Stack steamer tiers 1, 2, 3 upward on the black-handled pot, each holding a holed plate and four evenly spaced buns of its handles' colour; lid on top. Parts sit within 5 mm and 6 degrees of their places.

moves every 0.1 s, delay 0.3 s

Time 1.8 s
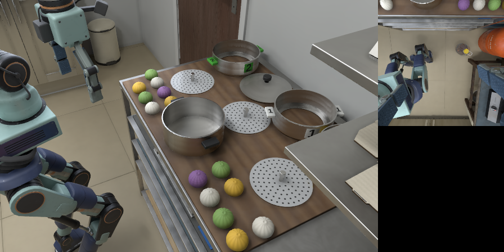C542 R439605401500600500566500425138e351544405

hold
B501498499
B502495496
B504489491
B506483487
B508478483
B509474481
B510470477
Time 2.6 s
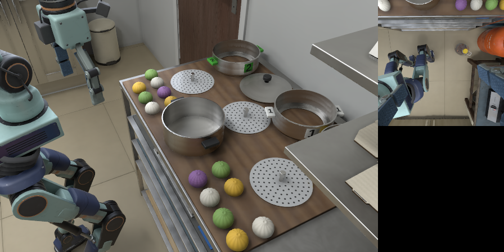C542 R441605397500600500564500423138e354544403

B511467475
B512466474
B512464472
B512464472
B512464472
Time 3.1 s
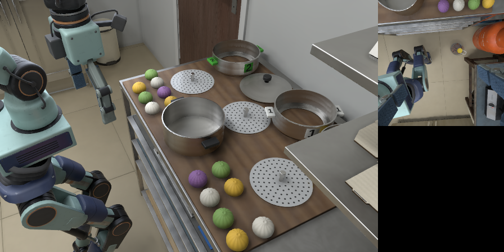C542 R453605379500600500557500418138e366544394

B512466474
B511468476
B510470477
B509475480
B507480484
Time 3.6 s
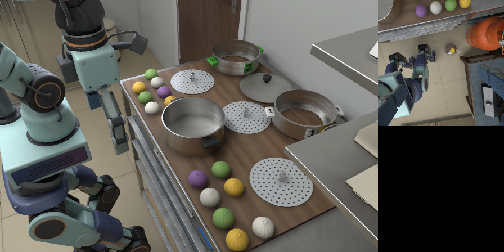C542 R463605362500600500549500413138e378544384

B506484488
B504489492
B502495496
hold
hold
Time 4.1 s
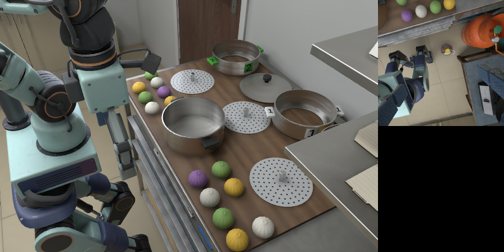C542 R468605350500600500544500410138e384544377

hold
hold
R501487501
R505476505500501499500
R518476515500504498500
R530482525500507497500
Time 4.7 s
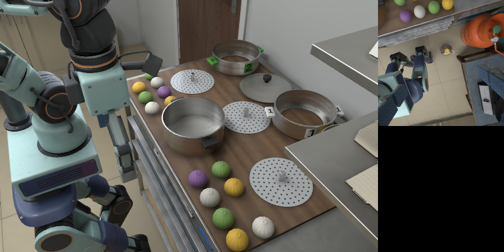C542 R468605350500600500544500410138e385544377

R539494532499509496500
R540505534499509495500
R541512534500510494500e518492514
R540516533500511493500
R540519533500511493500
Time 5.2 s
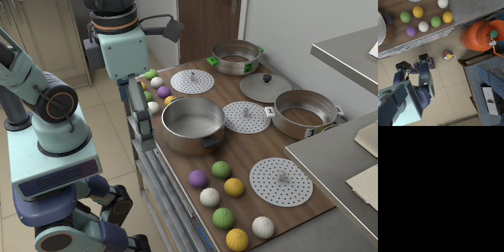C542 R481596362505600499533497406138e395538386

R539520533499511493500
R540522533499511493500
R539523532500511493500
R538523531500512492500
R538523531500512492460
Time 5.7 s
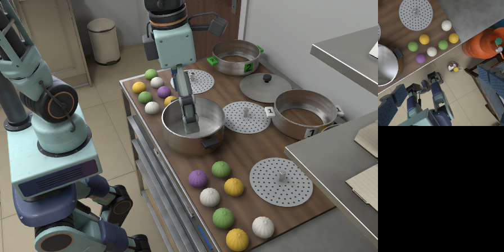C542 R503605380515599495512493401138e407534398

R538523532500512492460
R539524532500512493460
R539525532500512492460
R538524531499511492460e529509542
R537523531499511493460
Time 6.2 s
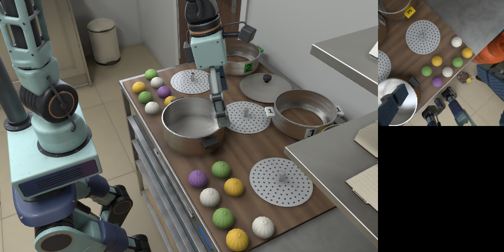C542 R524618397526596490489493401127e423533418

R540523533500511493460
R540524532500511493460
R539524531500511493471
R538524532500511493500
R538524532499510493500
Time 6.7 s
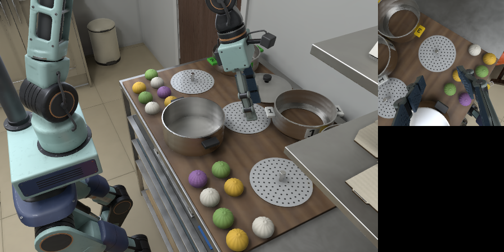C542 R545631414534592482467494406056e440541441

R538525532499509493500
R538525532500508494500
R537524530500506496500
R537526530500504497500
R536530529
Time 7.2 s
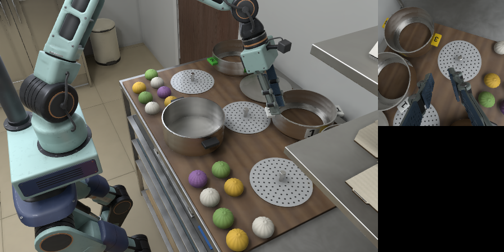C542 R565644432539588474449497414034e456558459

R533533526
R523532519
R512526510
R506515504
hold
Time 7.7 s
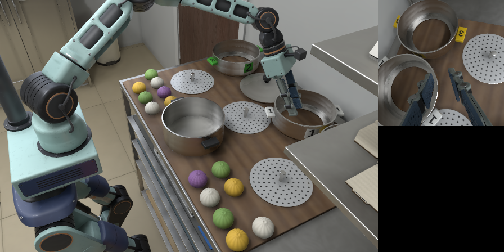C542 R584660447540587471444499417034e471579466

hold
hold
R500509499
R500519499e502509504
R500529498e504514505
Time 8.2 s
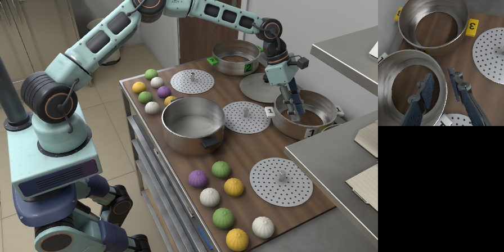C542 R586666449541587472444499417034e473582466

R501533498501500500500e506515503
R501529498
R501520499
R500510500
hold
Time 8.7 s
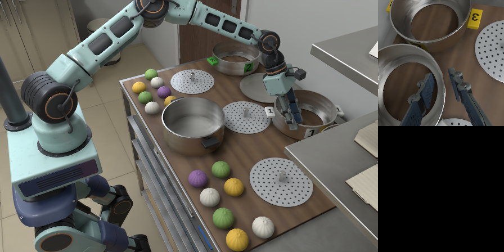C542 R586678448541587472444500417034e475589467

hold
R500500500500500500466
hold
hold
hold
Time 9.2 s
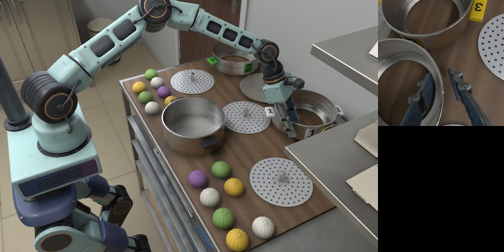C542 R587682447541587472444500417027e476590468

hold
hold
R500497500
R500486500
R501471500
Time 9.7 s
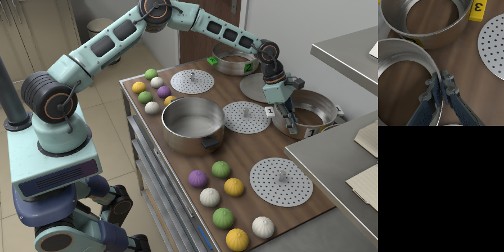C542 R587682447541587472444499417004e476590468

R500457501
R498450500501501499500
R490453501501505499500
R480459501500509499500
R466469503500512500500
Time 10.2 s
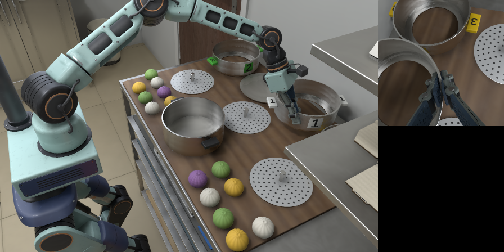C542 R586666448541587472444500417004e473582466

R456477504500514500500
R451484504500515500500
R448489504501516500500e463488519
R448491504500516500500e464491518
R447492504500517500500
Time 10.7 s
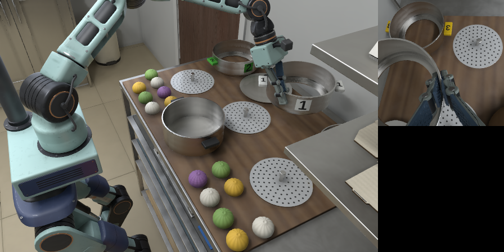C542 R568650449534587464427500432004e458571472

R447494504500518500500
R448495504500518500500
R448495505500517501500
R447496505500517501500
R447497504500517500500
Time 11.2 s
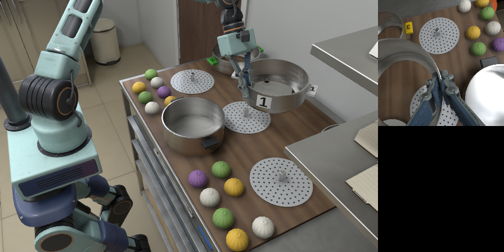C542 R536646452519587454408500461004e439567480

R448497504500517500500e468499507
R448497504500517500500
R447498505500517500500
R446500505499515500500
R447502505499514500500
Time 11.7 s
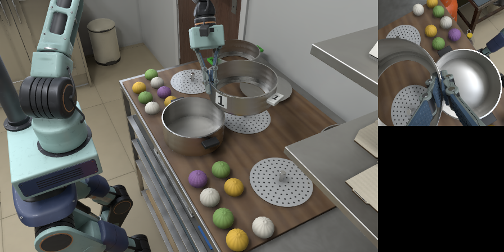C542 R511645454505587451401500488004e421565483

R449507504500512500500
R453513503500510500500
R465518502
R479519502
R491512501
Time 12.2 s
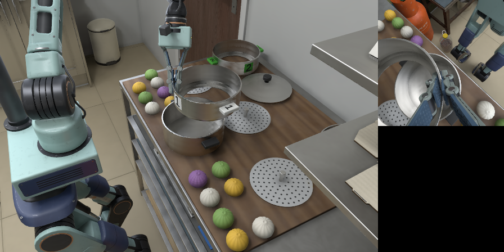C542 R483647456493587451401499512004e403563482

R498504500
hold
hold
R500508500
R501516500
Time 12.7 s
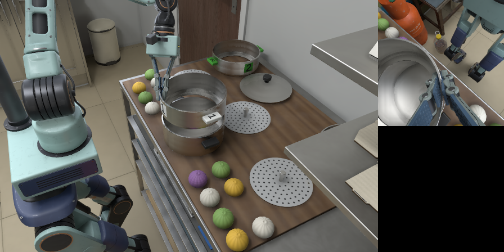C542 R477653456492587451401499514004e400565483

R501517501500501499500
R500514501
R500511500
R500509500
R500505500
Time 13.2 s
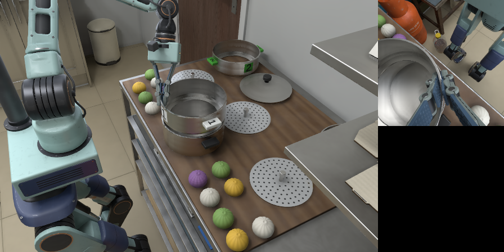C542 R477661457492587451401499515004e402568486

hold
hold
R500501500500500500520
hold
hold
hold
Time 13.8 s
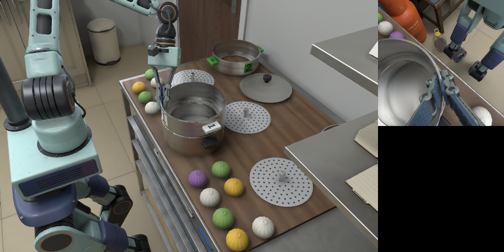C542 R477662456492587451401499515004e402568486

hold
hold
R500493500
R500480500
R502467501
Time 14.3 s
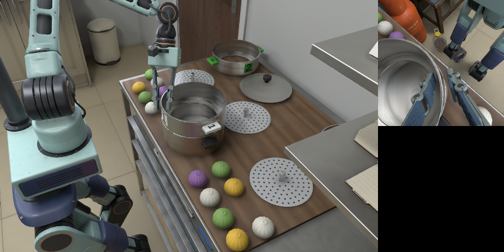C542 R477662456492587451401499515026e402568486

R505457501
R514458504500499500500
R527465508501499500500
R539478511503497501500
R547488514506493501500e538500501
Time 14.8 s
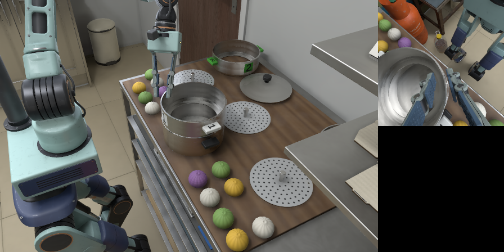C542 R480645458493587452401499514026e401562481

R550495515509490501500e539499498
R550501515511488501500e540498494
R549505514512488501516e540498492
R550509514513488501500e541501491
R550513514513487501500
